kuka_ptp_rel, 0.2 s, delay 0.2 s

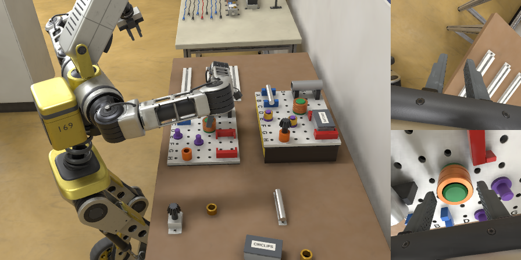R joints 99 24 -109 89 -68 75 89, 436 -69 67, -18 10 -98, -50 -87 0, 61. L joints 92 89 -69 114 -98 101 -76, 378 456 224, 28 20 -94, 95 -16 25, 26. Torso joints 391. Base. Camera -155 -1159 976, 35 71 -61, 88 -48 -6

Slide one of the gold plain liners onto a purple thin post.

R: PTP_REL {A1 2.66, A2 5.70, A3 -0.06, A4 4.14, A5 -0.42, A6 1.96, A7 -1.18}
